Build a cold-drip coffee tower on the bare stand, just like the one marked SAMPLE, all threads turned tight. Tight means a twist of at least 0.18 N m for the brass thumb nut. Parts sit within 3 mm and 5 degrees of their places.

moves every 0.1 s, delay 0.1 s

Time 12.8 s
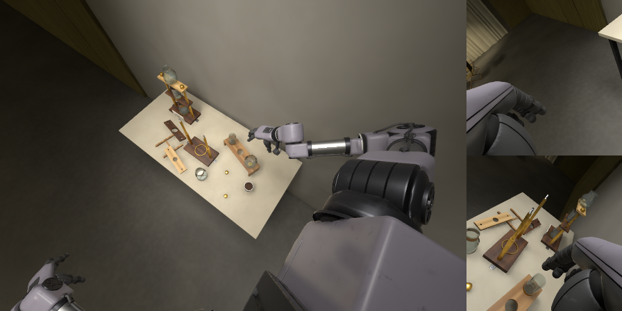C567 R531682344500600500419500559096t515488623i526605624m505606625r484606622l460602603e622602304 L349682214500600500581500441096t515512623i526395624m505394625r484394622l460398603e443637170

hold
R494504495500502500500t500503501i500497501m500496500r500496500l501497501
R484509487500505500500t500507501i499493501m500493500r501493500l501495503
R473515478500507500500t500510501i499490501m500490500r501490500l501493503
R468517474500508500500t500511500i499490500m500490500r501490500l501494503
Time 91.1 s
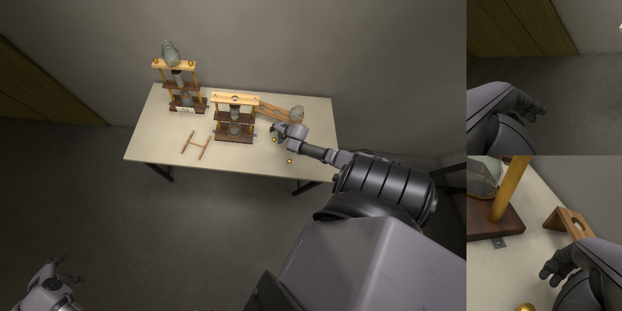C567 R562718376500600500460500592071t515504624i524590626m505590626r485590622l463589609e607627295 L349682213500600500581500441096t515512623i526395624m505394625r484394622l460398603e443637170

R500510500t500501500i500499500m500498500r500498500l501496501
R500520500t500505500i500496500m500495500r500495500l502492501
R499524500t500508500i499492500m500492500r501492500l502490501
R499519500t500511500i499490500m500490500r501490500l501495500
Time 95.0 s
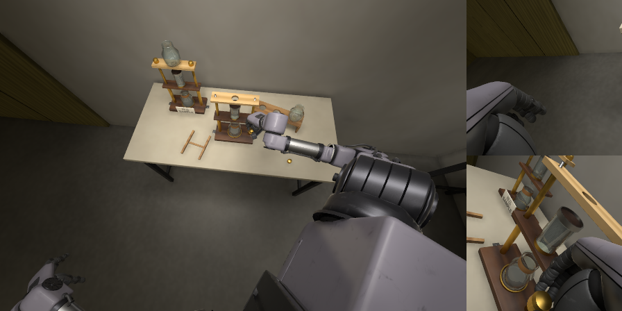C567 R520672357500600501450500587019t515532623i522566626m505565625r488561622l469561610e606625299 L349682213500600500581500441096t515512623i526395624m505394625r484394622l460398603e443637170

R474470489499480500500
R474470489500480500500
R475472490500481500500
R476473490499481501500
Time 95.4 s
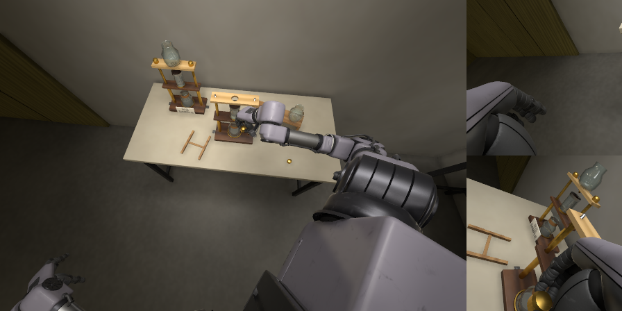C567 R509659353501600501428500569018t515532623i522566626m505565625r488561622l469561610e603623307 L349682214500600500581500441096t515512623i526395624m505394625r484394622l460398603e443637170

R476472492499480501500
R477473495500480500500
R475474501500481500500
R475477508499481500500
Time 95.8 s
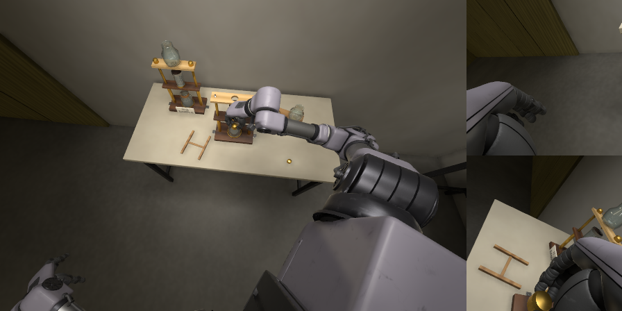C567 R499648349500600500412500547018t515532623i522566626m505565625r488561622l469561610e596621314 L349682214500600500581500441096t515512623i526395624m505394625r484394622l460398603e443637170

R476481517499481500500
R479486524500481500500
R482492530500480500500
R486496533500481500500t504516495i499486495m500497499
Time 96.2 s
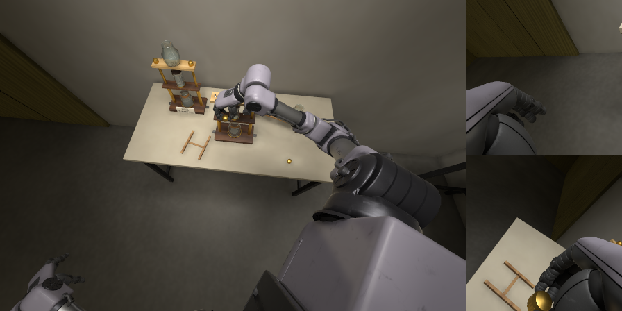C567 R490640355500600500402500521018t515532623i522566626m505565625r488561622l469561610e582623321 L349682214500600500581500441096t515512623i526395624m505394625r484394622l460398603e443637170

R487498536500481501500
R488499538501481501500
R488499539501480500500
R487499540501480500500
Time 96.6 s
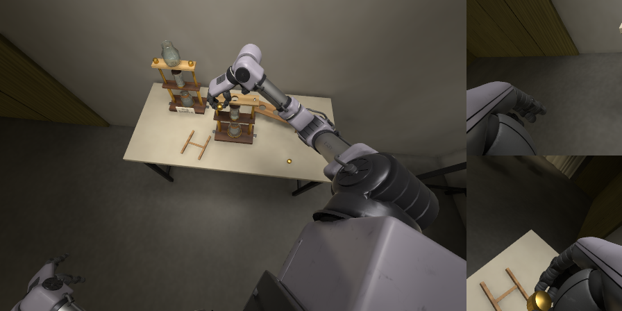C567 R484639369500600500400500494019t516532623i522566625m505565625r488561622l469561610e566622327 L349682213500600500581500441096t515512623i526395624m505394625r484394622l460398603e443637170

R486499541500481500500
R488501539501483500500
R491507529501487500500
R495512518501492499500
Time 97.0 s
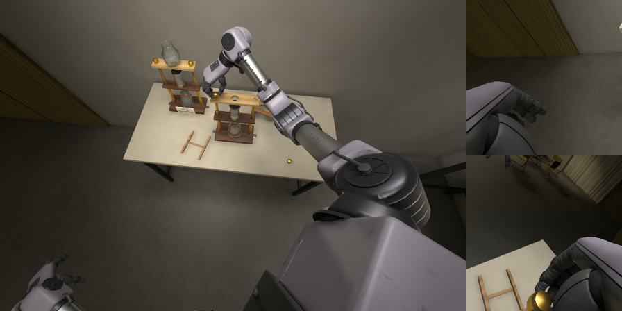C567 R479639386499600499406499467019t517532623i522566625m505565625r488561622l469561610e544614333 L349682214500600500581500441096t515512623i526395624m505394625r484394622l460398603e444637170

R498511508501496499500
Rt501516495
hold
hold
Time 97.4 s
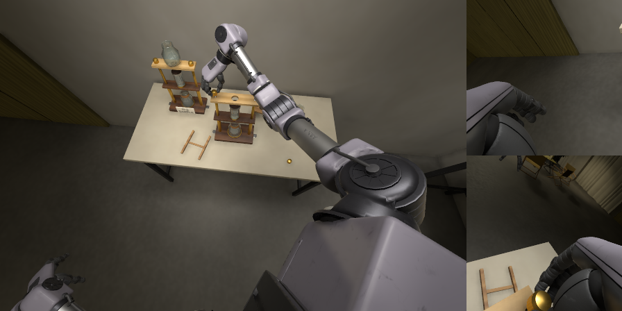C567 R477642390500600500409499459019t516532623i522566625m505565625r488561622l469561610e536609334 L349682214500600500581500441096t515512623i526395624m505394625r484394622l460398603e443637170

R501501501499500500500
R503502502498500501500
R503503502
R502504501
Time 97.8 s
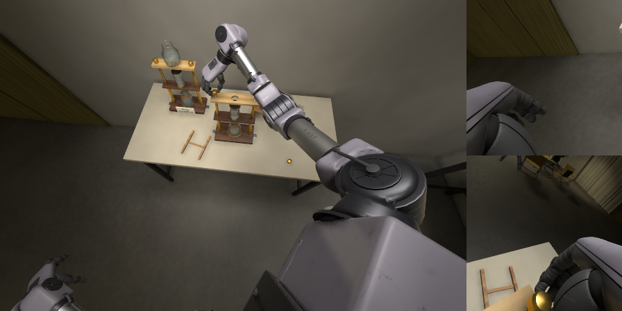C567 R478642391499600499409499459019t515532623i522566625m505565625r488561622l469561610e536608335 L349682213500600500581500441096t515512623i526395624m505394625r484394622l460398603e443637170

R500504500
R499504500
R500503500
hold
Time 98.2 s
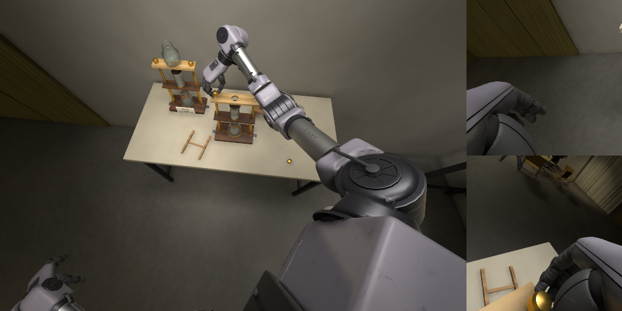C567 R478644391499600498409498460019t515532623i522566625m505565625r488561622l469561610e536609335 L349682213500600500581500441096t515512623i526395624m505394625r484394622l460398603e443637170

hold
hold
R500501500
R500503500500504500500
R501503500500522500500
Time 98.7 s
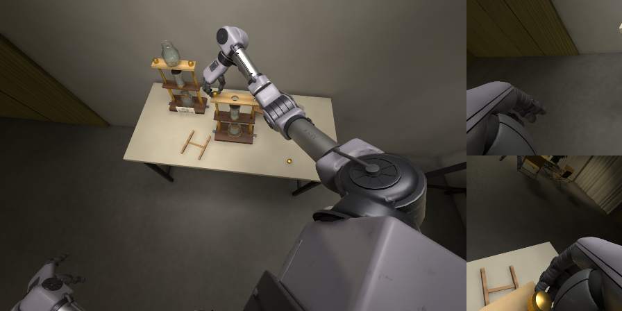C567 R478645391499600498408498460019t515532623i522566625m505565625r488561622l469561610e536609335 L349682213500600500581500441096t515512623i526395624m505394625r484394622l460398603e443637170

R501501499500541500500
R501501498500552501500
R500501498500554501500
R500501498500556501500
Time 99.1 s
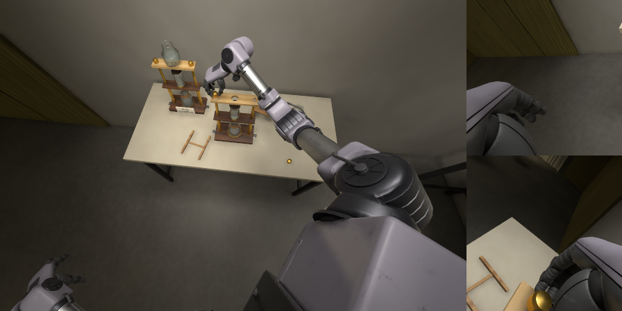C567 R478645390498600499401498515018t515532623i522566625m505565625r488561622l469561610e548619329 L349682214500600500581500441096t515512623i526395624m505394625r484394622l460398603e443637170

R499501499500556500500
R499501499501555500500t504516495
R499501499501552500500
R499500499501535500500
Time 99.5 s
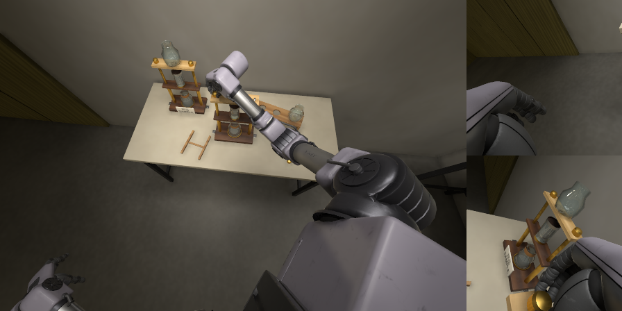C567 R478645390497600501440498580018t516532623i522566625m505565625r488561622l469561610e546630318 L349682213500600500581500441096t515512623i526395624m505394625r484394622l460398603e443637170

hold
hold
hold
R499501502t502512496i499490497m500498499
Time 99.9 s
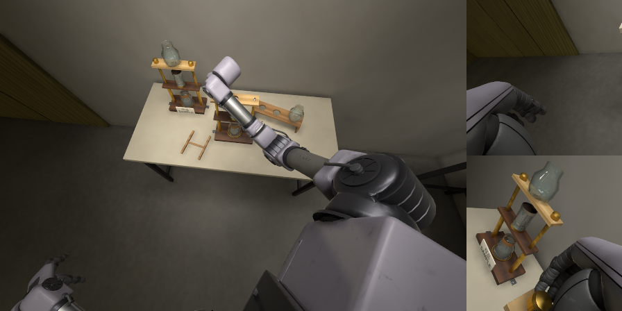C567 R478645390498600502458498591018t516532623i522566625m505565625r488561622l469561610e539633313 L349682213500600500581500441096t515512623i526395624m505394625r484394622l460398603e443637170

R498501504t501504499i500497499m500499500
R497501507t500501500i500501500m500501500
R496501510t500501500r500501500l500501500
R495501512501500499500t501503499i500503500m500502500r500502500l500502500
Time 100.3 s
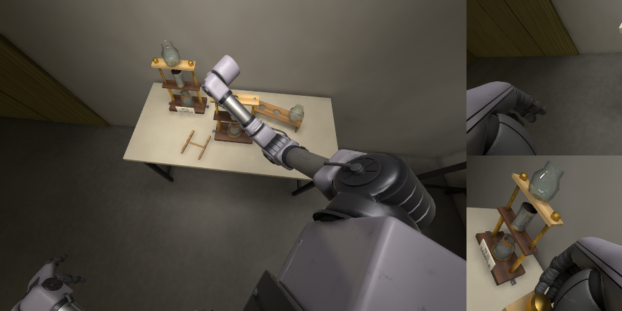C567 R477645391498600501458498591024t515526625i522565625m505565625r488561622l469561610e538632314 L349682213500600500581500441096t515512623i526395624m505394625r484394622l460398603e443637170

R493501512t501505499i500503500m500502500r500502500
R489501509t501508498i500504500m500504500r500504500l499503500
R484501507t502508498i501507500m500507500r499508500l498508500
R483501509t503509499i501509501m500510501r499510500l497512500
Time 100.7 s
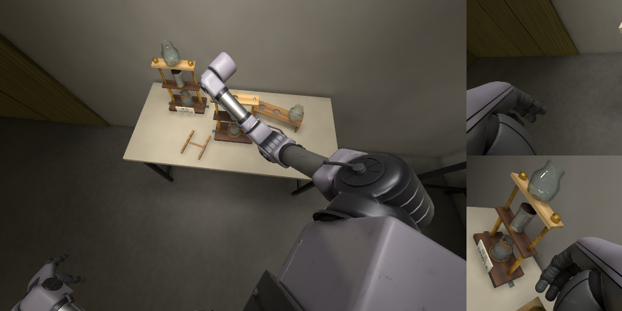C567 R474645394499600501458499591043t512511625i523569625m505568625r488564622l468565610e534630315 L349682213500600500581500441096t515512623i526395624m505394625r484394622l460398603e443637170

R485500515501499501500t504511499i501508501m500509501r499511500l497513500
R494500527t501512498i500504500r499509500
R503499532501499500500t499509499m500502500
R515500515501499500500t498503500
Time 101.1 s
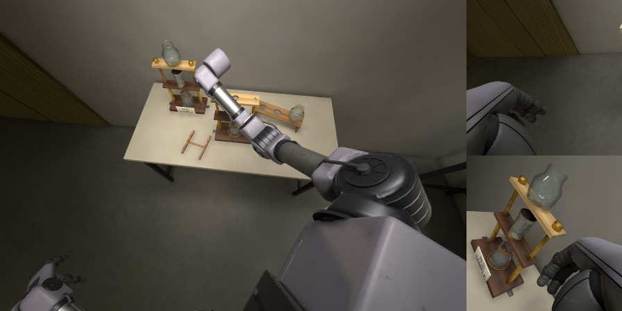C567 R470646401499600502457498590043t517520623i523578625m505578626r487577622l465579610e528626317 L349682213500600500581500441096t515512623i526395624m505394625r484394622l460398603e443637170

R523500493501499500500t499496501
R520502481t499494501
R511500481500499500500
R499501482t500491501
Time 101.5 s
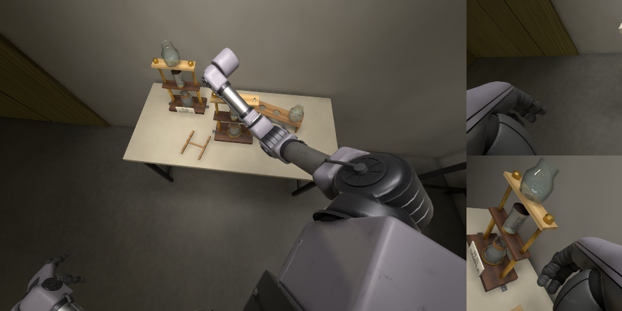C567 R477645400499600503456497590040t514523623i523578625m505578625r486578622l465579610e535628318 L349682214500600500581500441096t515512623i526395624m505394625r484394622l460398603e443637170

R491502483t502490501
R484502488499499501500t504492501
R480500496t506497501
R481499506t506502500
